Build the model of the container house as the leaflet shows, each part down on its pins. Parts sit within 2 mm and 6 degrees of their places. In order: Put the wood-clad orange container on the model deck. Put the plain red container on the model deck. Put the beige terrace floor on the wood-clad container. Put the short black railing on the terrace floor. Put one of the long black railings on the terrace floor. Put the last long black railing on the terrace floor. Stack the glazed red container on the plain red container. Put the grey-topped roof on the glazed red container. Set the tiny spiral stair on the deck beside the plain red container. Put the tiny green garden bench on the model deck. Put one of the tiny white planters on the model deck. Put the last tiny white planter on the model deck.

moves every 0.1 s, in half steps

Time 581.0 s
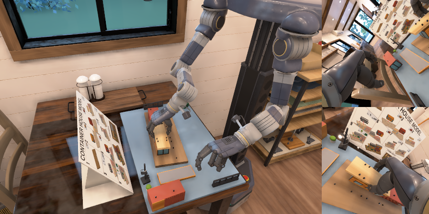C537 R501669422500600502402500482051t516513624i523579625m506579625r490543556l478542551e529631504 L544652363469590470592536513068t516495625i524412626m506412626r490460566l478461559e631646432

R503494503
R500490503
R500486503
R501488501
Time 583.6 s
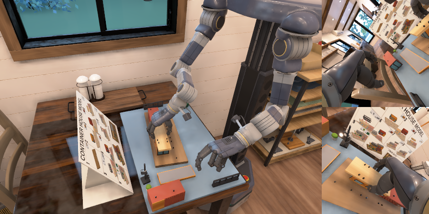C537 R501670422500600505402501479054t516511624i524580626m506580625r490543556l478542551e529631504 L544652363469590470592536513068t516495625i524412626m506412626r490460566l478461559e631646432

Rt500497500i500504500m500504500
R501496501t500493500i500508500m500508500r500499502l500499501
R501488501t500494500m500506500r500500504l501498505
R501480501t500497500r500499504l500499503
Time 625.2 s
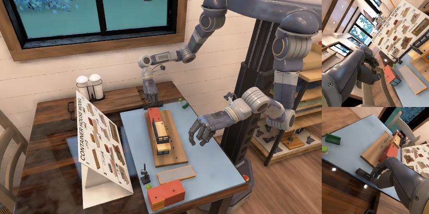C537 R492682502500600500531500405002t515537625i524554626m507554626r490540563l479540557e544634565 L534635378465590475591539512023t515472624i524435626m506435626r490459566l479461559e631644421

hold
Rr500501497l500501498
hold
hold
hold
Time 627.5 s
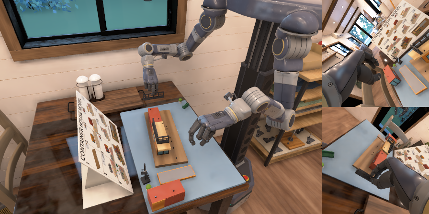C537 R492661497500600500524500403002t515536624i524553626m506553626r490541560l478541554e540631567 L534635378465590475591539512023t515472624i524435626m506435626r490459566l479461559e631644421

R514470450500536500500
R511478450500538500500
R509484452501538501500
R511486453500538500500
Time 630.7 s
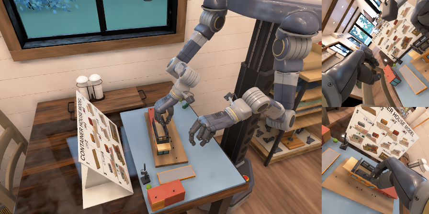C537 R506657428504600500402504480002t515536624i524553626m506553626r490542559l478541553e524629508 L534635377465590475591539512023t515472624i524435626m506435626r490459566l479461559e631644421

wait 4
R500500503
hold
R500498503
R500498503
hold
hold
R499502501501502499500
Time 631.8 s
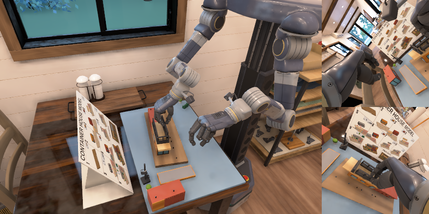C537 R505657428504600500402504480002t515536624i524553626m506553626r490542559l478541553e524629508 L534635377465590475591539512023t515472624i524435626m506435626r490459566l479461559e631644421

R496504502
R499506501501502499500
R500508503
R501510501
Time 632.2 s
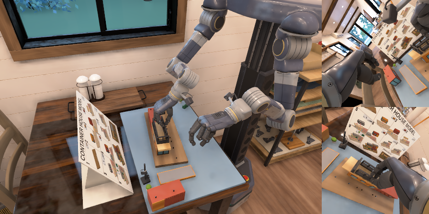C537 R505658428505600501402505481002t515536624i524553626m506553626r490542559l478541553e524629508 L534635377465590475591539512023t515472624i524435626m506435626r490459566l479461559e631644421

R501508501
R501506501
hold
hold
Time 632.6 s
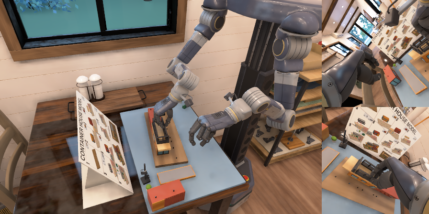C537 R505660428505600501402505482002t515536624i524553626m506553626r490542559l478541553e524629508 L534635377465590475591539512023t515472624i524435626m506435626r490459566l479461559e631644421

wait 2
Rt500504499i500498499m500498499
Rt501500500i500499500m500499500
R501498501t500498500i500502500m500502500
Rt500497500i500503500m500503500
Rt500497500i500505500m500505500
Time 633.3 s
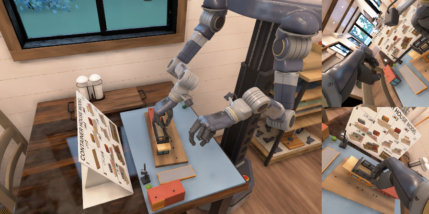C537 R505660428505600501402505482006t515534625i524555626m506555626r490542559l478541553e524629508 L534635377465590475591539512023t515472624i524435626m506435626r490459566l479461559e631644421

R500498503t500494500i500509500m500509500r500500502l500500501
Rt500497500r500498503l500500502
Rt500499500r500498504
R501496501m500501500r500498503l500500502 Lt500503500i500496500m500496500
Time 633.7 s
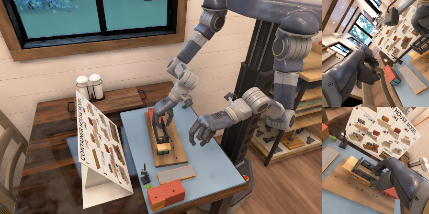C537 R505660428505600501402505482019t515530625i524563626m506564626r490540562l478541555e524629508 L534635377465590475591539512023t515472624i524435626m506435626r490459566l479461559e631644421

R500484503r500500502 Lt500512500i500488500m500488500
R499472504r500500502l500500502 L500500500500498500500t500520500i500480500m500480500
R496468510 L494510495501496501500t500525500i500476500m500478500
R489470520500500503500r500501502l501499503 L487520491503492503500t500521500i500479500m500479500
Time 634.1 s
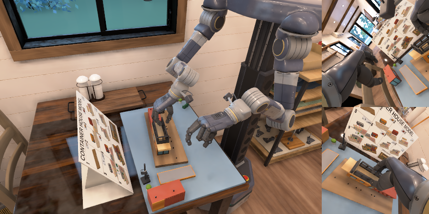C537 R504655428505600501402505482018t515530625i524564626m506563626r490539564l478541557e523628507 L534636377465590475591539513060t515491625i524415626m506416626r490459566l479461559e631644421

R472468548495500509500e489504541 L482524487509482505500
R457466570489500515500l501499502 L481526485512472508500m500493499
R455470578485500522500 L481524488515464511500
R460476575480500528500 L483522489517460511500t500501500
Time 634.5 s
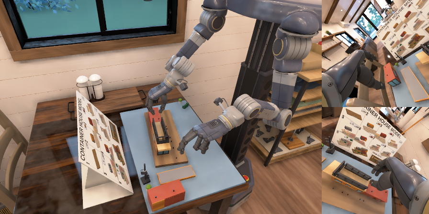C537 R496648441494600494402493482018t515530625i524564626m506563626r490540566l479539559e523632521 L529642373464590476584542534086t515504625i524402626m506403625r490459566l479461559e629645425

R463482572478500529500e553540593 L484524488517458511500
R459484574481500529500e569536588 L485524486516458512500
R454482580487502526500e581532578 L485524486516458512500
R448480586491502522500e582526562 L482524487516458512500
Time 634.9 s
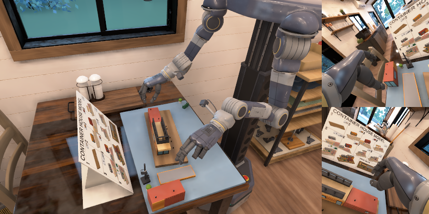C537 R486644456474594480406471484018t515530625i524564626m506563626r490540566l479539559e538640540 L526648370464590477565542564087t515504625i524402626m506402625r490459566l479461559e626646428

R444482590501502514500e557512547 L484524485517458511500
R443482591507502510500e526500540 L484524485517458511500
R443482589513504507500e502490540 L484522485519458512500
R443482589514504505500e493484540 L485522486519458512500
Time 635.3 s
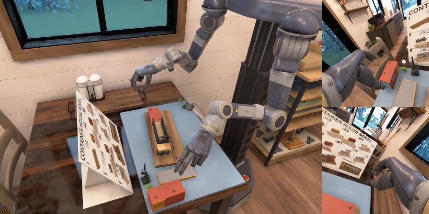C537 R472640475466593484408463484018t515530625i524564626m506563626r490540566l479539559e546641550 L522653367464590477537537585087t515504625i524402626m506402625r490459566l479461559e621645423

R443482589512504508500e500486541 L485522486519458512500
R445482588506502511500e510488542 L485522486520458511500
R452484578503502511500 L485522486522460509500
R461486565502502510500 L485522486524460509500
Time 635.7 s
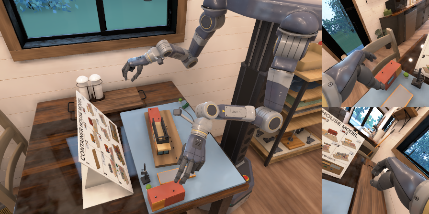C537 R460636494459591490411458483018t515530625i524564626m506563626r490540566l479539559e547638559 L518658364463591479506525597087t515504625i524402626m506402625r490459566l479461559e613642417

R471488549500500506500 L485524486524460509500
R477490536 L484524485523462508500
R485494525 L485524486521466506500
R494496516 L485524486519470504500e458474478
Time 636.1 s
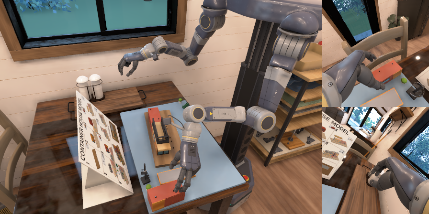C537 R454635503457590490412456483018t515530625i524564626m506563626r490540566l479539559e548637563 L514664361463592484477507597087t515504625i524402626m506402625r490459566l479461559e602638412

R499496507 L487526488514478502500
L487528488509486502500
L490526490504492501500
L493520496
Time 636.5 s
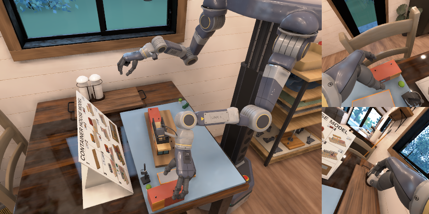C537 R453634503457590490412456483018t515530625i524564626m506563626r490540566l479539559e548636563 L511670358464592486464500593087t515504625i524402626m506402625r490459566l479461559e596634410

L496512499
L500508500
hold
hold
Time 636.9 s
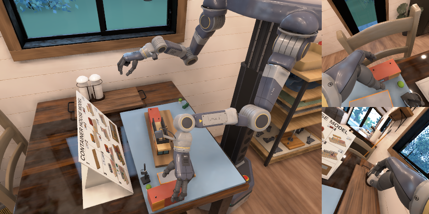C537 R453634503457590490412456483018t515530625i524564626m506563626r490540566l479539559e548636563 L510673358464592486464500593087t515504625i524402626m506402625r490459566l479461559e596634410

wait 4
R504498498
hold
hold
hold
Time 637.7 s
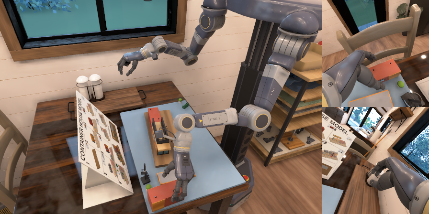C537 R453634503457590490412456483018t515530625i524564626m506563626r490540566l479539559e548636563 L511672358464592486465500594087t515504625i524402626m506402625r490459566l479461559e596634410

L499510499t500493499i500506499m500509500
R501500501 L494522497499502501500t500489499i500510499m500512500
L491528495t500490499i500510499m500512500
L491528495500500500500t500488500i500512500m500512500
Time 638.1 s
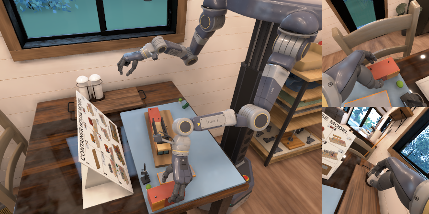C537 R453635503457590490412456483018t515530625i524564626m506563626r490540566l479539559e548636563 L509678357463592486465500594065t515494624i524413625m506415625r490459566l479461559e595634410

R503498500 L493520496t500497500i500502500m500501500
L496512499t501489500i499505500m500504499r500500499l500500499
Lt500498500i500504500m500503500r500500501l501500500
Lt500496500
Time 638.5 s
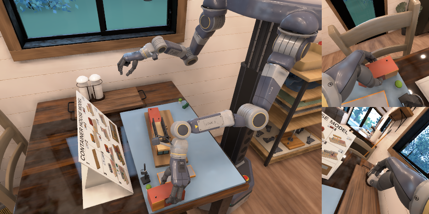C537 R453634503457590490412456483018t515530625i524564626m506563626r490540566l479539559e548636563 L508680357463592486465500594054t515488624i524419625m506419625r490459566l479461559e593633410

Lt500498500i500501500m500500501r500500501
Lt501484499i499506500m500505499r500500498l500500499
Lt502472495i499512499m500511497r500500497l500500497
Lt503466492i499516498m500516496r500500497
Lt502469492r500500497l501500497
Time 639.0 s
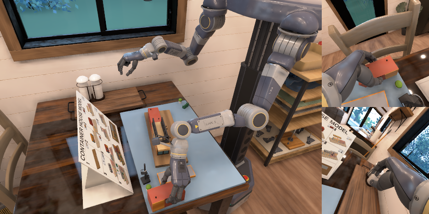C537 R453634503457590490412456483018t515530625i524564626m506563626r490540566l479539559e548636563 L508680357463592486465500594050t516485624i524419625m506419625r490460563l479461557e593633410

Lt502469492i499517497m499517496r500500497
Lt502471493m499516496r500500497l501499498
Lt502474495i498515498m499514497r500500497l500499498
Lt501477495i499513498m500513497l500500498
Lt501479496i499511499m500511498r500499497l500500498
